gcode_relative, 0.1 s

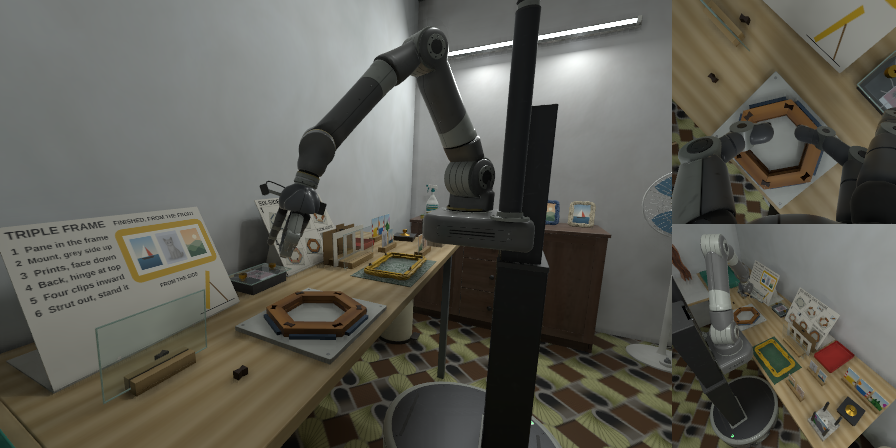R 416 484 165, 18 29 -94, 67 -73 -10, 25, tips 0 -25 158, 30 124 157, 0 23 160, -30 125 157. Base. Camera -61 1073 361, 48 -86 -16, -87 -49 0

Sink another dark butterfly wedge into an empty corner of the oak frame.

G91 G1 X14.3 Y-11.7 Z1.5 A-3.2 B-1.8 C5.7 S25.2
